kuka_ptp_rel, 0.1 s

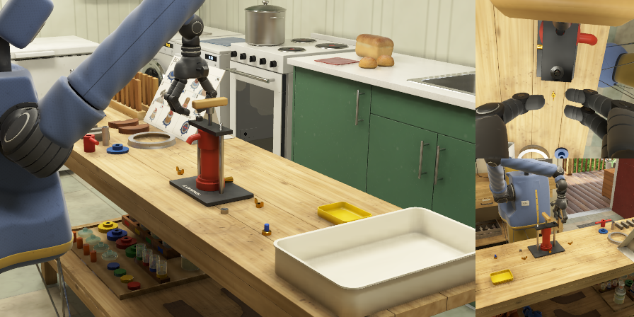R joints 137 14 -111 110 -66 40 3, 620 76 221, 0 1 -100, -100 -6 0, 32, tips 0 -28 158, 15 26 160, -15 27 159. Torso joints 446. Camera -332 -1966 742, 46 84 -28, 88 -48 0

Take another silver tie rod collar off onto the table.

PTP_REL {A1 0.35, A2 1.04, A3 -0.39, A4 0.54, A5 -0.28, A6 0.07, A7 -0.78}
GRIP(31.4)
